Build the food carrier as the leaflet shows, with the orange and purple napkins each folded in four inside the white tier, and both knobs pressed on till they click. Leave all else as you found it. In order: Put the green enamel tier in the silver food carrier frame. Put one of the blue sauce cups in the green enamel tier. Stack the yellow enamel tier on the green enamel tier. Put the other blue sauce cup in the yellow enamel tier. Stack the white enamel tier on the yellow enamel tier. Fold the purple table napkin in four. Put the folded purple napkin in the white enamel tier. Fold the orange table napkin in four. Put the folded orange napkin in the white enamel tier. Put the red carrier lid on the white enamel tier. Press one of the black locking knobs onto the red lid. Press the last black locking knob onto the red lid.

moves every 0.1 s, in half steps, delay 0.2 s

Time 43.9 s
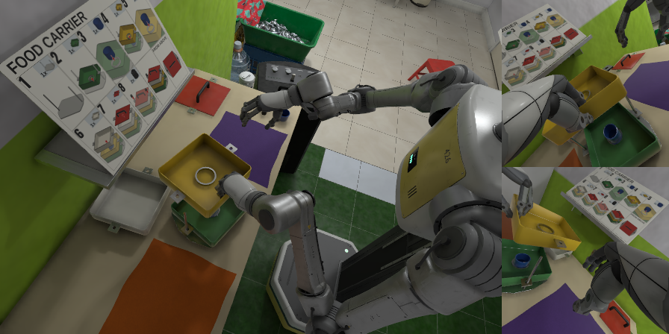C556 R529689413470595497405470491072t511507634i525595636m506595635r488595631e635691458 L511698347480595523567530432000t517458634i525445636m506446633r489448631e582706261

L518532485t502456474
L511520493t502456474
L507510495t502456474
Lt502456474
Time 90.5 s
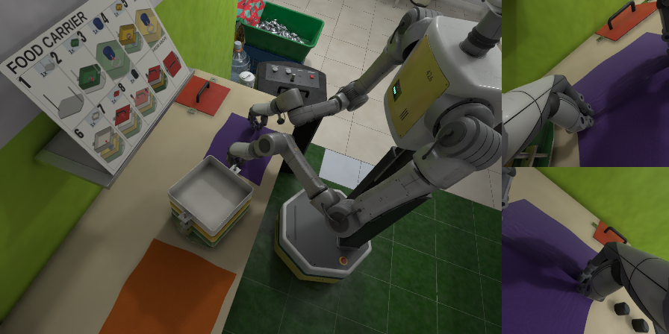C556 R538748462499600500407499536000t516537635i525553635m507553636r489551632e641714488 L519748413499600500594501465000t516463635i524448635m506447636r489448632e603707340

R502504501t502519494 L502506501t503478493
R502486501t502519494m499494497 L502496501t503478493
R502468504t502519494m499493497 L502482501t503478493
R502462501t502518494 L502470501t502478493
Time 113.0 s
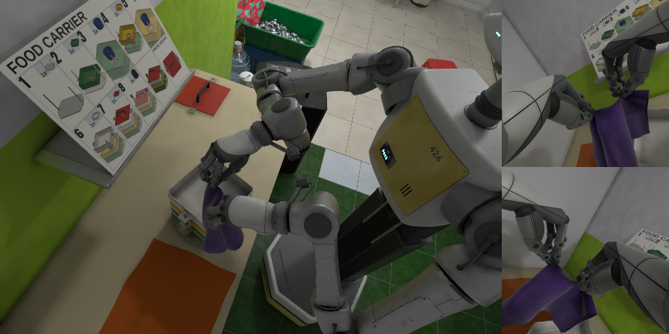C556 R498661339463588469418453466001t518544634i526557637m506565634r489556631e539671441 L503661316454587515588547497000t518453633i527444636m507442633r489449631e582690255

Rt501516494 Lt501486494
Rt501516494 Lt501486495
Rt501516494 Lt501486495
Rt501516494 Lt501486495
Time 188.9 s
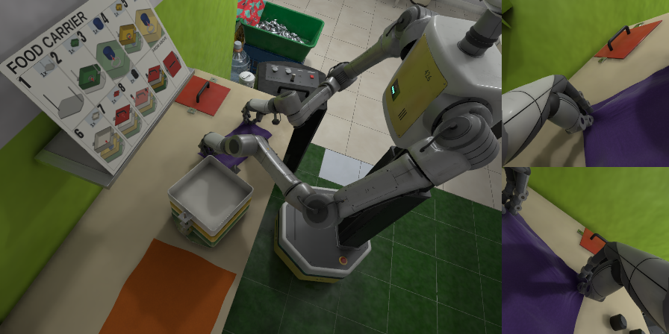C556 R530746467484598507412483544014t516536634i525566636m507566635r488566632e629705508 L493746422486599510579517441013t516464634i525436636m506434635r488434632e580692338

hold
R503480499t499497500i500503500m500503500r500504500 L503480499t500503500i500497500m500496500r500497500
R503456499500498500500t500499500i500501500m499500500r500500499e485492510 L503456499500498500500t500501500i500499500m500499500r500499500
R498450496499488497500t499496500i500503500m500503500r500503500 L510450499503492499500t499504500i500496500m500496500r500496500
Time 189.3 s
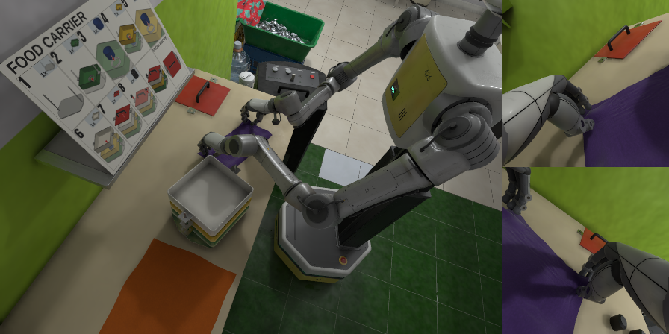C556 R530746467484598507412483544019t516533634i525568636m507568635r488569632e629705509 L493745422486599510579517441018t516467634i525432635m506432635r488432632e580692338

R495458493499476497500t499494500i500505500m500506500r500505500 L519458499503484499500t499506500i500494500m500494500r500494500
R494472490498468496500t499491500i500509500m500509500r500509500 L523472500504476498500t499509500i500491500m500491500r500491500
R493486489497466494500t498490500i500510500m500511500r500511500 L528488500502472497500t498510500i500490500m500490500r500489500
R490494490499464495500t499492500i500508500m500508500r500509500 L530496501504472498500t499508500i500492500m500492500
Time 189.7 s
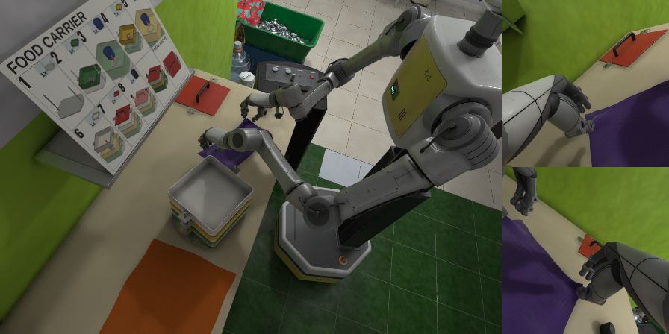C556 R529736466485599505407484533029t515528634i525573636m507573635r488574632e626701515 L495736422486598511584518449030t515472634i525426635m506426635r488426632e583695338

R491496488498462496500r500505500e480466544 L529498498504472498500
R493496489496462495500e479462545 L529498498505472496500
R492496491496462495500e476462542 L529498498503472495500e518512517
R491496488496462495500e474460538 L529496498502472497500e505504507
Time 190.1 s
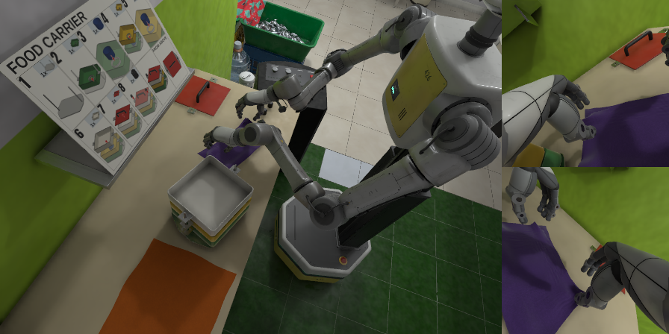C556 R527735464488599500401488506048t513519634i525583636m507583635r488584631e622694524 L501735421486598511594517469048t513481634i525417635m506417635r488417632e591701343

R489496487496464495500 L528496500504472498500e502502504
R489496487496464495500 L528498500504472498500e500500504
R492498486496462495500 L530498501504474498500e497498505
R490498485496462495500 L530500504505474496500e497498510
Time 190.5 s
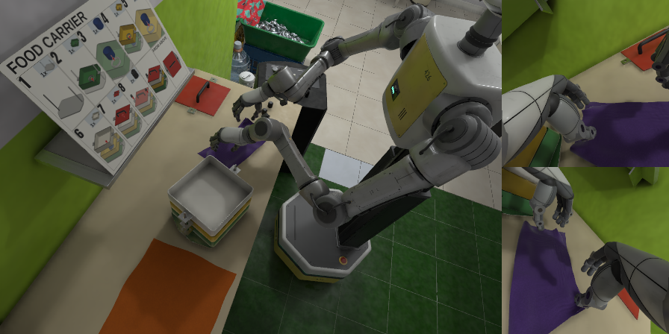C556 R525735461493600495403492478048t513519634i525583636m507583635r488584631e616686532 L507735421486598511598515491048t513481634i525417635m506417635r488417632e593702344

R488502481497464494500 L531504506503472495500e504504521
R486506476497464494500 L532508509502472497500
R486506476496464495500 L532508509502472497500
R487506474496462495500 L533508510505472496500
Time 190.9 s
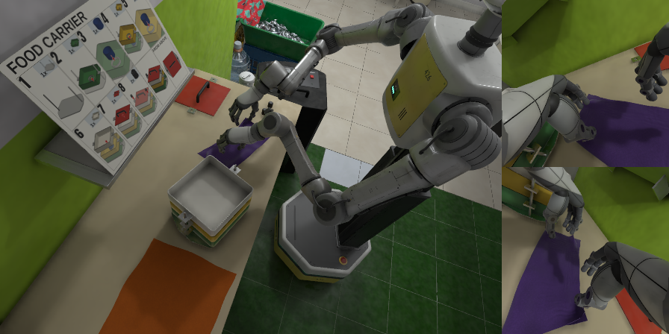C556 R522736457499600492413495451048t513519634i525583636m507583635r488584631e606676535 L513735423486598511598512512048t513481634i525417635m506417635r488417632e595703348

R485506473496462495500 L533508510505472496500
R485506473499464495500 L532508509504474498500
R484508475499464495500 L531508511502474497500
R484508475497462494500 L533508510502472497500
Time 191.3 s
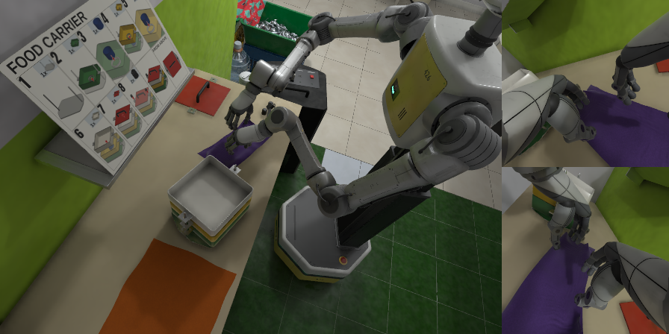C556 R519738451506599490433497426048t513519634i525583636m507583635r488584631e593665534 L521738426487598512593508536048t513481634i525417635m506417635r488417632e601706357

R484506475496464495500 L532508512504472498500e517504539
R487504474498468496500 L531508511504474498500e506500529
R491504476499470495500 L527504509504478498500e494494518
R492500482499476497500 L520504505502484497500e488492509
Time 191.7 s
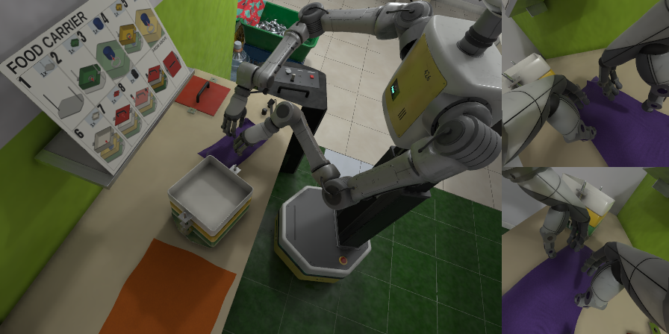C556 R516740447512599490452497412048t513519634i525583636m507583635r488584631e581658527 L527740428486598512585505553048t513481634i525417635m506417635r488417632e606708365

R496500486498484499500 L514502504502490497500e487494506
L509500501501494498500e491496504
R502498497500498500500
hold
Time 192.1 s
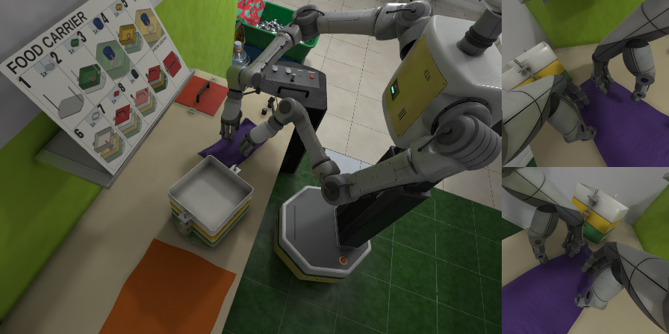C556 R514741444515598491466496406048t513519634i525583636m507583635r488584631e577658522 L531741429487598512578503562048t513481634i525417635m506417635r488417632e604707366

L501498498
hold
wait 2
R502498497
hold
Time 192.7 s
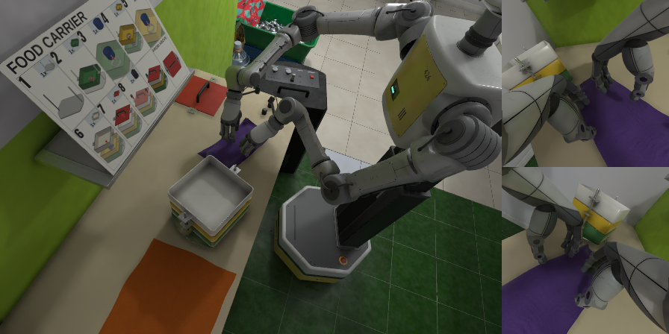C556 R514741443515598491467497406048t513519634i525583636m507583635r488584631e577658521 L531741430487599511578503562048t513481634i525417635m506417635r488417632e604707366

hold
R494508499 L494510499
R486518496503500499500 L488520497
R489526496 L489528496
R497528498 L495530497502500501500
R503524499 L501524498
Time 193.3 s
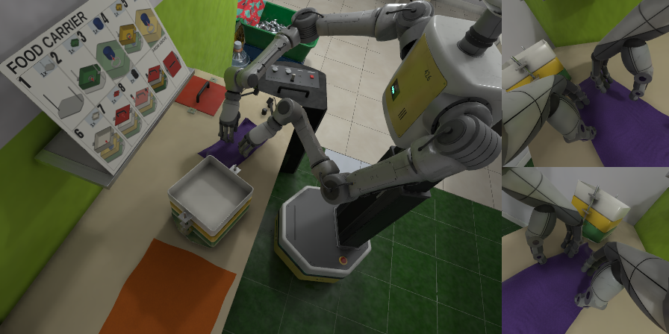C556 R512744443516598492467498406048t513519634i525583636m507583635r488584631e575660517 L529744430487599511578503562048t513481634i525417635m506417635r488417632e603706366

R504516498 L504516498
hold
R503506499
L501506498t500502500
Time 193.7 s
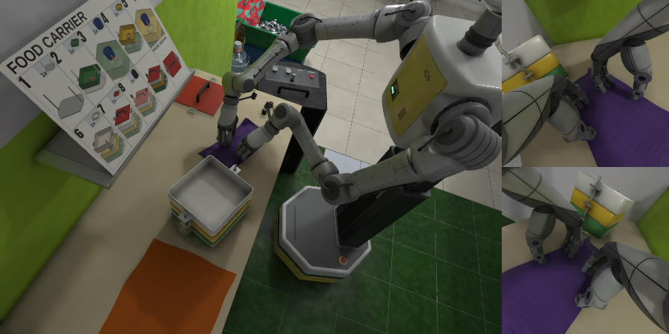C556 R512748443516598492467498406049t513518634i525583636m507583635r488584631e575662516 L529748430487598512578503562047t514480634i525417635m506417635r488417632e604707366

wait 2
Lt500503500
R503506499500500500500t501504500i500498500m500499501r500498500 Lt500500501i500501500m500501500r500502500
Rt501507500i500494500m500496501r500495500 Lt501496500i500505500m500505500r500506500
Rm500495500r500495500 L501506498
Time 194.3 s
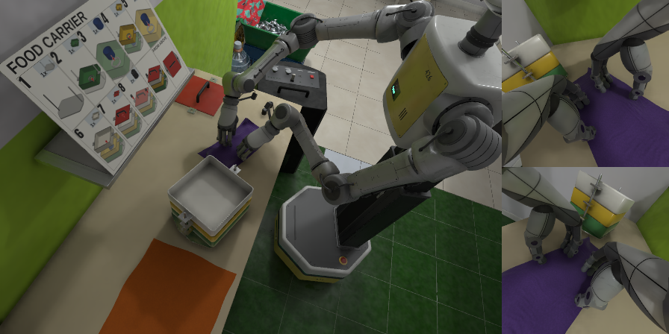C556 R512748443516599493467498406049t513518634i525583636m507583635r488584631e575662515 L529748430487598512578503562048t514480634i525417635m506417635r488417632e604707366

R503506499501500498500t501506500i500494500m500495500r500495500 Li500504500m500505500r500506500
Rt501505500i500494500m500495500r500495500 Lt501496500i500504500m500504500r500506500
Ri500494500m500495500r500495500 Li500504500m500504500r500506500
Rt501504500i500494500r500495500 Li500504500m500504500r500506500
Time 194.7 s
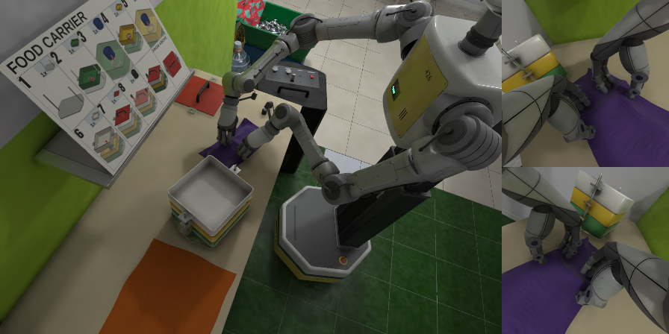C556 R511748443516599493467499406035t514525634i525575636m507577635r489577631e575662515 L529748430487598512578503562039t514478634i525422635m506422635r488425632e604707366

Rt501505500i500494500m500496501r500495500 Lt501497500i500504500m500504500r500506500
Rt501505500i500494500m499496501r500495500 Lt501496500i500504500m500504500r500506499
Rt501505500i500494500m499496501r500495500 Li500504500m500504500r500506499
Rt501505500i500494500m499495500r500495500 Lt501496500i500504500m500504500r500506500
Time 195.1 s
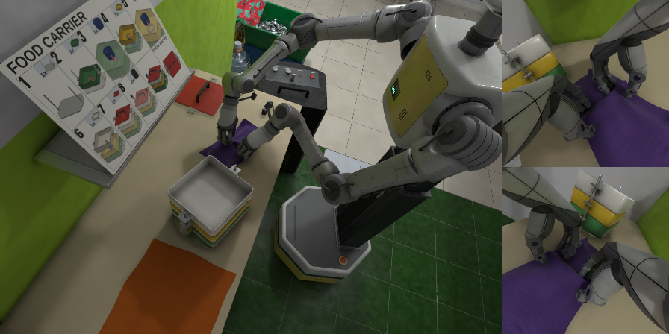C556 R511748443516599493467499406026t515529634i525568636m507573635r489572631e575662515 L529748430487598512578503562033t514476634i525427635m506426635r489430632e604707366

Rt501505500i500494500m500495500r500495500 Lt501496500i500504500m500504500r500505500
Rt501505500i500493499m500495500r500495500 Li500504500m500504500r500505500
Rt501505500i500493499m500495500r500495500 Lt501496500i500505500m500504500r500506500
Rt501506499i500493499m500495500r500495500 Lt501495500i500505500m500504500r500506500
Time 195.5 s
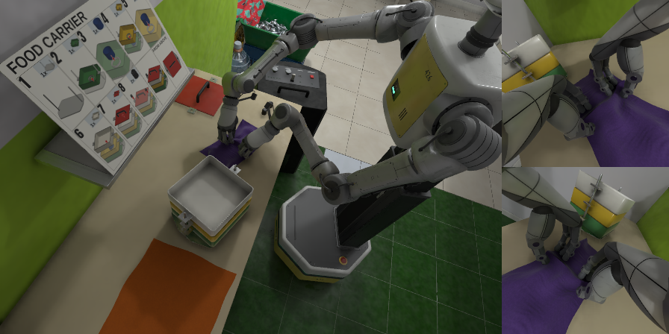C556 R512748443516598493467498406014t516534635i525561636m507568635r489565631e575662515 L528748430487598512578503562025t515473634i525433635m507430635r489437632e604707366

Rt501506500i500494500r500495500 Li500505500m500504500r500506500
Rt501506500i500494499m500495500r500495500 Lt501495500i500505500m499504500r500506500
Rt501506500i499494499m499495500r500494500 Lt501495500i500505500m499504500r500506500
Rt501503499m499495500r500494499 Li500505500m499504500r500505500
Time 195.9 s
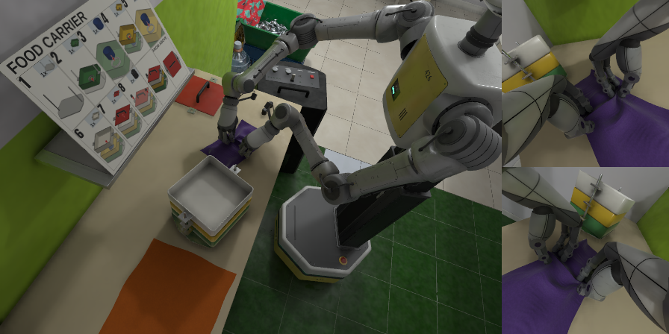C556 R512748443516598493467498406005t516538635i526555636m507563635r489561632e575662515 L528748430486598512578503562016t515468634i525439635m507434635r489443632e604707366

Rm500495500r500499499 Lt501495500i500505500m500504500
Ri499498499m500495500 Lt501495500i500506499m500504500
R502506504m500495500 Lt501495500i500506499m500504500
Rt501508498i499496499m500499500r500499500 Lt501494500i500506499m500504500
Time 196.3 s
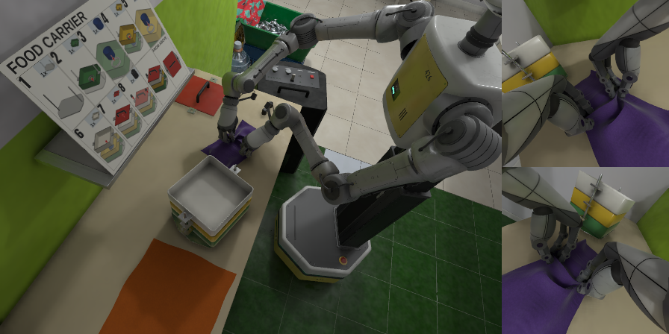C556 R512748442516598493467498406003t516537635i525553635m507558635r489558631e575662515 L528748430486598512578503562009t516465634i525443636m507437635r489448632e604707366

Rt502515496i498493498m500498499 Lt501493500m500505500
Rt502521493i497490496m500497497r500498499 Lt500498500
Rt502521493i497488495m499496498r500498499 Lt501490497i498506498m499503499
Rt502520493 Lt502483495i497509497m499505498
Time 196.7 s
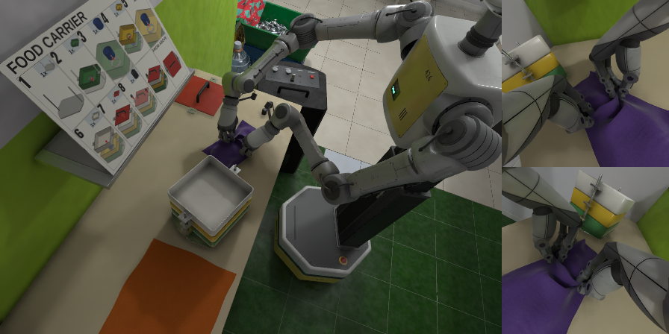C556 R512748443516598493467498406000t517539635i525553635m507557635r489558631e575662515 L528748430486598512578503562004t516463636i526447635m507440636r489448632e604707366

Rt502520493 Lt503477492i496511495m499506497
Rt502520493i496489495 Lt502479493
Rt502520493 Lt502480493
R501502503t502519493 L503504495t502481493
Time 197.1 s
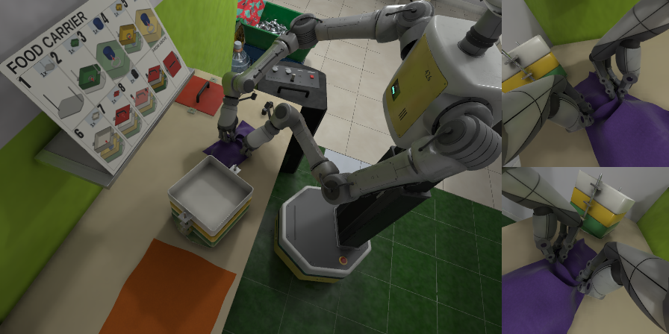C556 R512748443516598493467499406000t517540635i527553635m506557635r489556630e575662515 L528748430486598512578503562000t517460635i525446636m507441635r489448632e604707366

R501486503t502519493 L503486495t502481493
R501468503t502519493 L505468496t502481493
R502462501t502519493 L504460498t502482493e488494500
R503466499t502518493 L504466498t501487496i498511496m500502499
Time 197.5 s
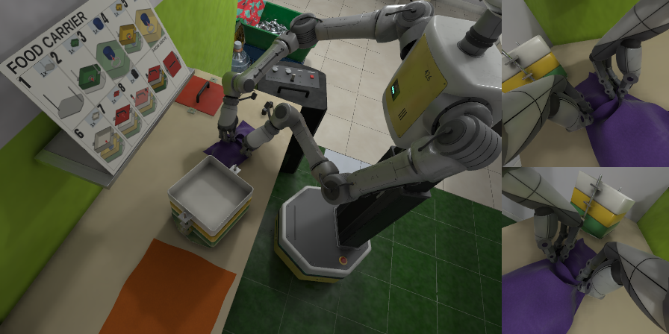C556 R512746443516598493467499406000t517541634i527554636m506558635r489556630e575661517 L528746430487598512578503562000t517459634i525445636m506442634r489448632e604707366

R503478499t502518493 L504480498t501492497i498508497m500501500
Rt502518493 Lt501492497
Rt502518494 Lt501491497m500501500
Rt502518494 Lt501490497
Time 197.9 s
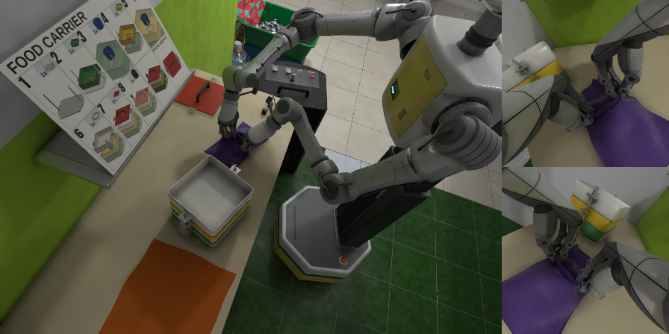C556 R512741443516598493467499406000t517541634i527554636m506557635r489556630e575658519 L529741430487598512578503562000t517460635i526446636m506443634r489448632e603706366

Rt502518494 Lt501488496i498508497
R503484499t502518493 L502484497t501486496i498509497m500501499
R503462499t502518493 L502462497t501488496i498508497e482492499
R503442499t502518493 L504444498t501490498i498507498m500500499e472488496
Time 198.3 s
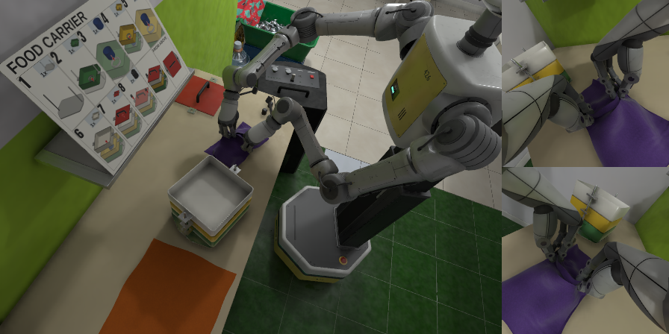C556 R512741443516598493467499406000t517541635i527554636m506558635r489556630e575658519 L529740430487598512578503562000t517460635i525447635m506443635r489448632e603706366

R505432499499502502500t502518493e498460524 L506434497500502500500t501491497e475488499
R513426498498506503500t502518493 L510428494499506502500t501491497i498508497m500501500
R524422502497512505500t502518493 L516422493498510503500t501491497
R535418504496518507500t502518493 L524420491499516506500t501490497
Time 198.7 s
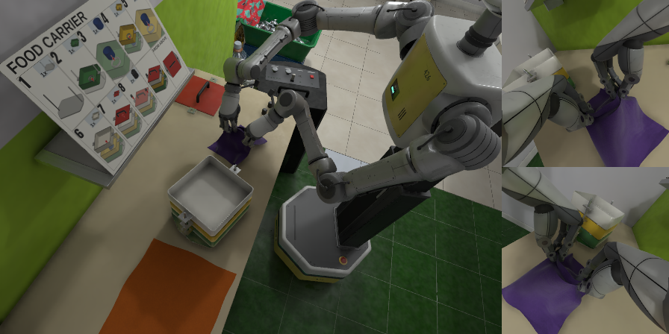C556 R512728443515599492466498406000t517541634i527554636m506558635r489556630e576649526 L529728429487598512579503561000t517460635i525446636m506443634r489448632e598704366

R545420505494522510500t502518493 L534422489498520508500t501490497e483496477
R554434503493526512500t502518493 L537436487497524510500t501489497
R558452503493528512500t502518494 L537452487497526510500t501490497
R556468502493528512500t502518494 L536468489497524510500t501488497i498508497
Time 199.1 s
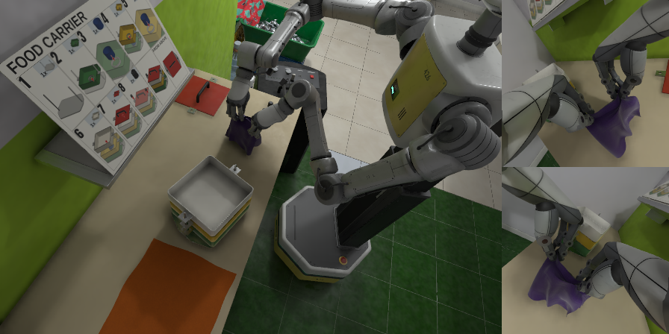C556 R520711444507599488453492412000t517541634i527554636m506558635r489556630e585643539 L535711428483598513586508550000t517460635i526446636m506443634r489448632e596704361

R547480502493524512500t502518494 L531480490498522508500t501487496i497509497
R537490500493518508500t502518493 L524490491499516506500t502485495i497510496m500502499
R525496501495512504500t502518493 L516494493500510504500t502483494i496511496m500503499
R514498499498506503500t502518493 L509498496499506502500t502482494i496513495
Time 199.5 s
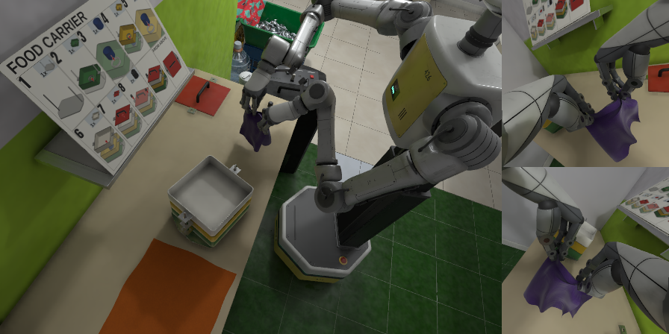C556 R530705445495598482438483424000t517542635i527555636m506558635r489556630e599652546 L541705426478597514593516534000t517459635i526446636m506443635r489448632e597704354

Rt502518493 Lt502484495i496512496
R501498498t502518493 Lt502482493i497513495
Rt502518493 L502498497t502484494i497512495
Rt502518493 Lt502483493
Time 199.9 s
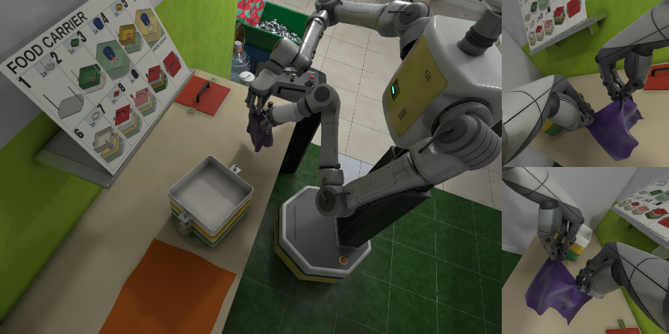C556 R533704445493598481435481426000t517542635i527555636m506558635r489556630e601655546 L543704426477596515594517531000t517459635i525445636m507443635r489448632e597704353

Rt502518493 Lt501489496i497508497m500502499 B500502499
Rt502518493 Lt501487496 B498509497
Rt502518493 Lt502485495i497509496 B496520494
Rt502518493 Lt502483495i497510496m500502499 B495533491
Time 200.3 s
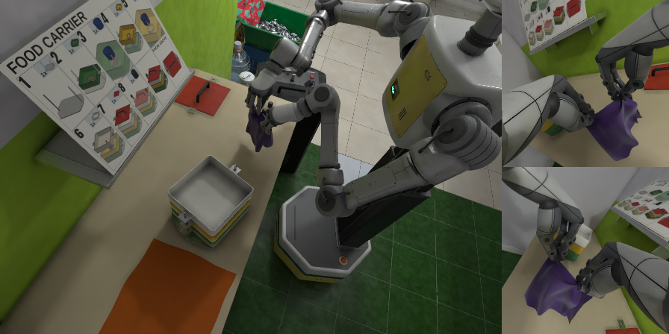C556 R533704445493598481435481427000t517542634i527555636m506558635r489556630e602655545 L543704426478596514594517530000t517460635i526447635m507444634r489448632e597705351

Rt502518493 Lt502482494i497511496 B493543489
Rt502518493 Lt502480493i497512495m499503498 B492551486
Rt502518493 Lt502480493i496512495 B491557484
Rt502518493 Lt502485495i496510496m500503499 B491561483
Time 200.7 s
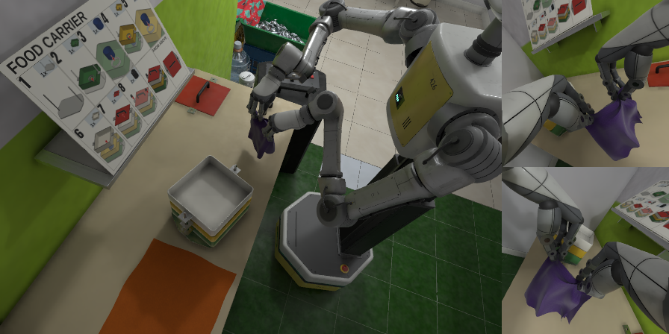C556 R535704432492598481433481429000t517542634i527555636m506558635r489556630e608655529 L545704413478596515595517528000t517459635i526446636m507443635r489448632e596705335

Rt502518493 Lt501492497i496507497m500501500 B490562483
Rt502518493 Lt501491497i497509497 B491560483
Rt502518493 Lt501489496i497510496 B491556484
Rt502518493 Lt501487496i496511496m500502499 B492550486
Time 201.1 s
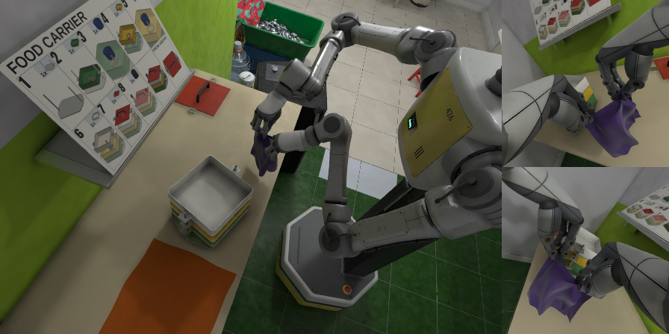C556 R539704412491598482429481432000t517542634i527555636m506558635r489556630e616655504 L547704392479596516596517523000t517458634i526445636m506443635r489448632e594705312

Rt502518493 Lt501491498i497508497m500501500 B493542489
Rt502518493 Lt501492498 B495532491
Rt502518493 Lt501491497 B497520494
Rt502518493 Lt501491497
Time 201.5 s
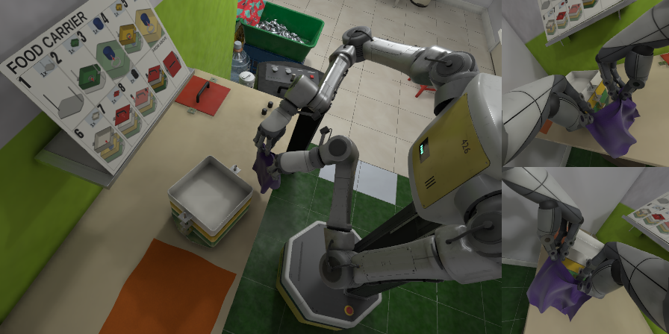C556 R540704395490598482426481435000t517542634i527555636m506558635r489556630e622654487 L548704375480596518597517519000t517459635i526445636m506443635r489448632e592704296

Rt502518493 Lt501490497
Rt502518493 Lt501490497
Rt502518493 Lt501490497
Rt502518493 Lt501489496i497508497m500501499
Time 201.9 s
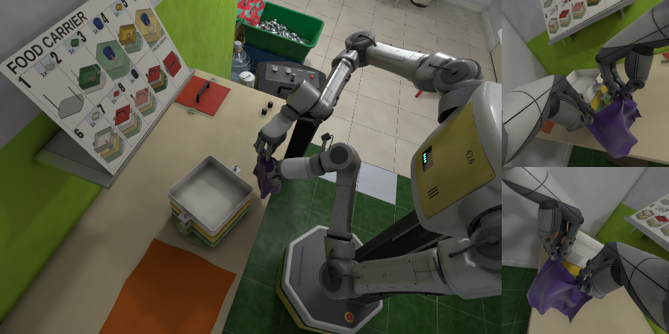C556 R541704394490598482426481436000t517542634i527555636m506558635r489556630e622654485 L548704374480596517597517518000t517459635i526446636m506443635r489448632e592704294

Rt502518493 Lt501487496i497509497m500502499
Rt502518493 Lt502485495i496510496
Rt502518493 Lt501487496i497509497
Rt502518493 Lt501491497i497508497m500501500
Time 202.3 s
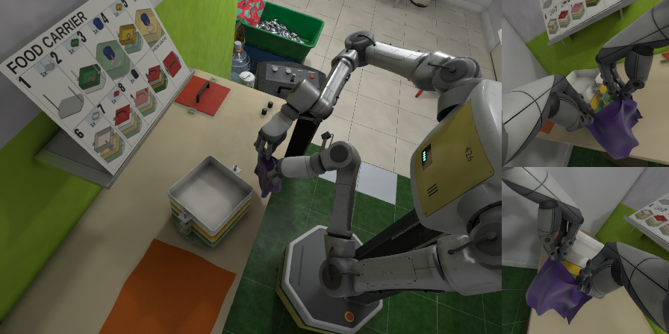C556 R541704393490598482426481436000t517542634i527555636m506558635r489556630e622655485 L548704373480596518597517518000t517459635i526446636m506443634r489448632e592705294

Rt502518493 Lt501490497i498509497
R502498497t502518493 L502498497t501489496i497510496
R503498495t502518493 L501498494t501488496i497511496m500502499
R509498489500508504500t502518493 L501498487501508503500t501491497i498509497m500501499
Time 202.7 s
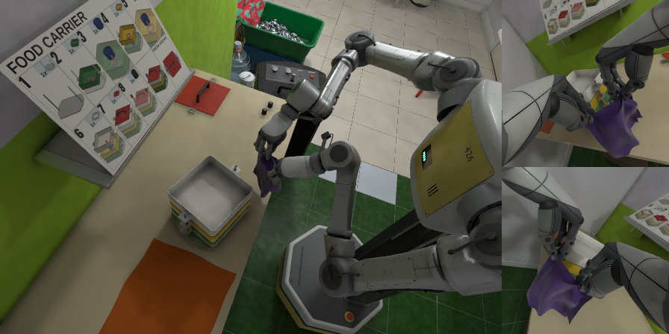C556 R541704394490598482426481436000t517542634i527555636m506558635r489556630e622655485 L548704374480596517597517518000t517458635i526445636m506443635r489448632e592705294

R515498481497518510500t502518493 L499498478500516507500t501491498
R521500471496524511500t502518494 L498498471499522509500t501489497i497509497
R523500467496528514500t502518494 L498500467498526511500t501491497i497508497
R523500467495530516500t502517494 L496500463500528512500t501491497
